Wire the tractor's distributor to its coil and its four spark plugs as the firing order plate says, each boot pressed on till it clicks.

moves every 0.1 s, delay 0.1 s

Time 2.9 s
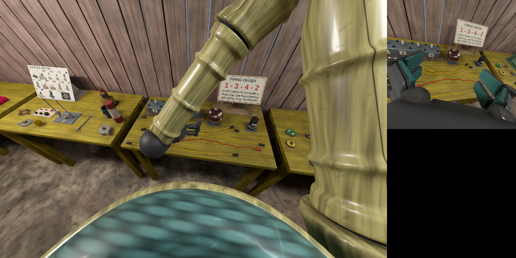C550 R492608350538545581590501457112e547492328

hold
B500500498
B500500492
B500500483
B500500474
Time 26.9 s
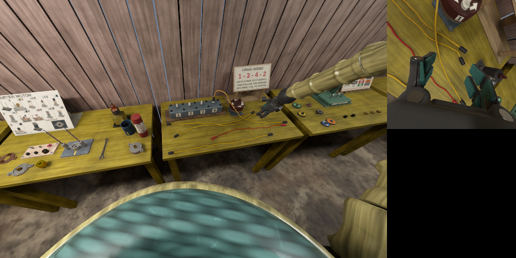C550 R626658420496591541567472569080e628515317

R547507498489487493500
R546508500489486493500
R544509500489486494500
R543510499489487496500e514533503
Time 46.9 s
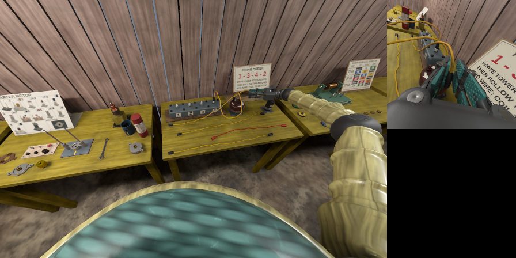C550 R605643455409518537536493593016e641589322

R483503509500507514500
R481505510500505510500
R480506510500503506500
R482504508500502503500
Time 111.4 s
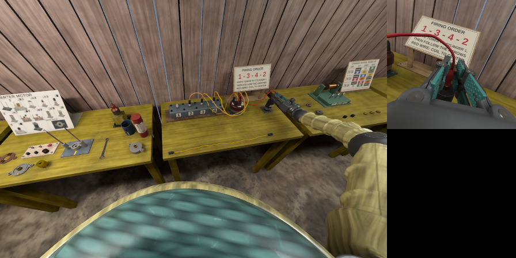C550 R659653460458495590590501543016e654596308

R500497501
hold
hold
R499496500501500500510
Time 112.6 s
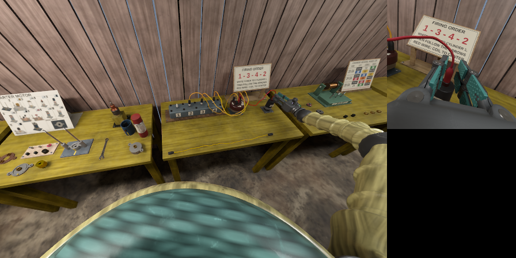C550 R660652455456499590590501544025e657592304

R507496474494492488500
R504496475493490486500
R502498475493490486500
R499499474493490485500
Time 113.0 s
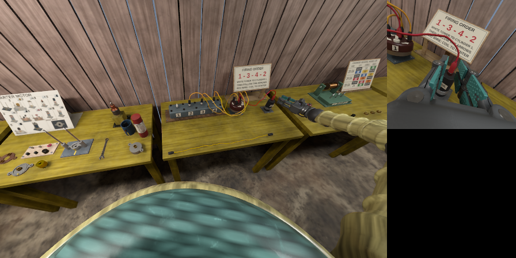C550 R663651444447514584583490554025e663582297

R497499473492489485500
R495499474492489485500e504469491
R493500475492490484500e504470491
R490501476492490484500
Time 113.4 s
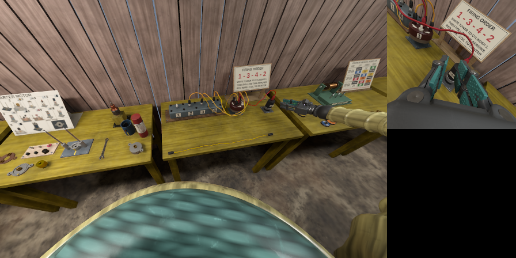C550 R662652432441535573571479568025e666569293

R489500476492489485500
R487501477492489485500
R486502478492489485500
R485503478492489484500
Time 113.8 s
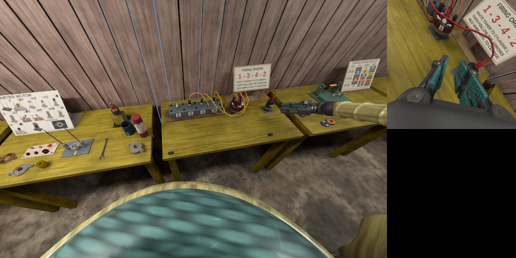C550 R657653422441555559554473580025e666556290

R485503478492490484500
R484503479492490485534
R483504480492489485500
R483505481492489484500
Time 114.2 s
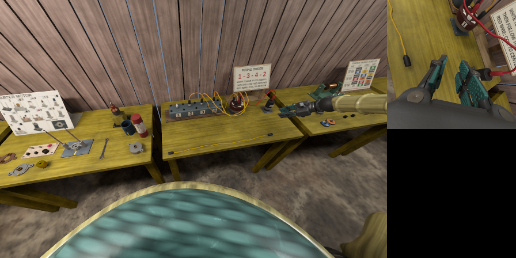C550 R651654412448573543535472589039e662542292

R483506482492490484500
R482506482492490484500
R482507482492490484500
R482509483492489485500
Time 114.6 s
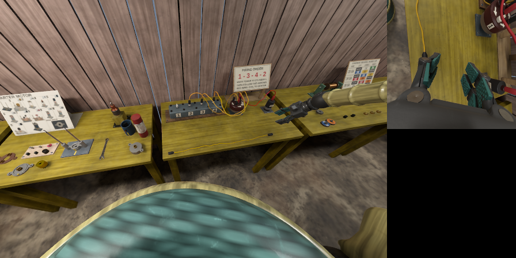C550 R644658404461588528515476596059e652527299

R483511483492489485500
R484512484492490484500
R484512485492490484500
R485514486492490485500
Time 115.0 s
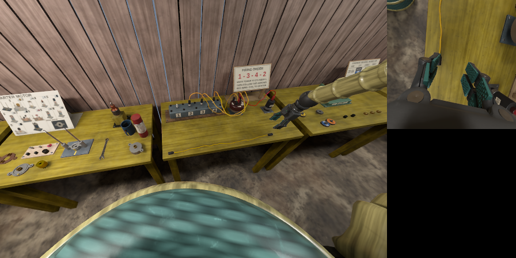C550 R637663396479597513496486599059e636516310

R488517488492491486500
R492516491494492488500
R495511494496494491500
R497505496498497495500
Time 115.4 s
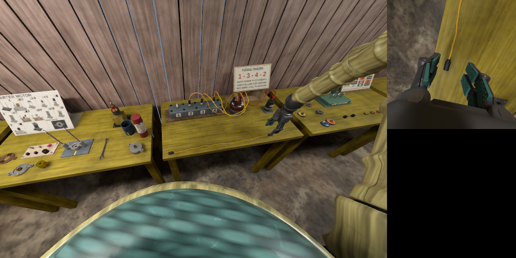C550 R634669391497600501481498598059e617513323

R498502498499499498500
hold
hold
hold
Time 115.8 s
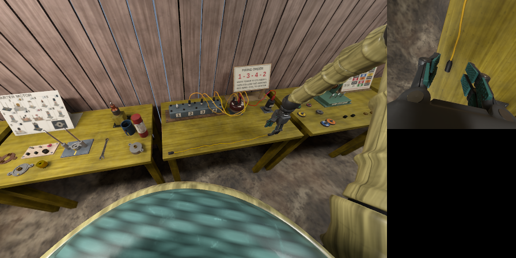C550 R633670391500600500479500598059e612513326

hold
R499505499500500500468
R499512499
R499521499499501500500e503516507
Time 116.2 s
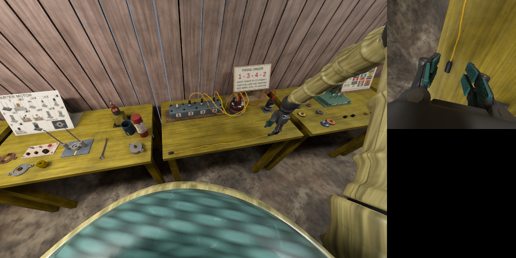C550 R633672390500600500479500598053e612513327

R499526499e504520508
R499525498
R499519499
R499512499
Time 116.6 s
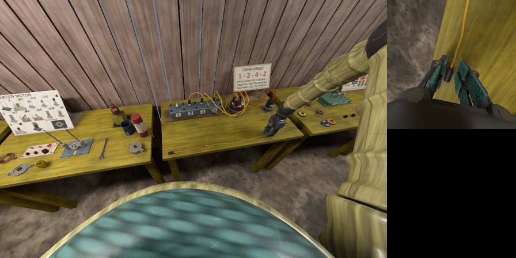C550 R632682390500600499480501598027e613521330

R500507499
R500503500
hold
R499500500500500500473
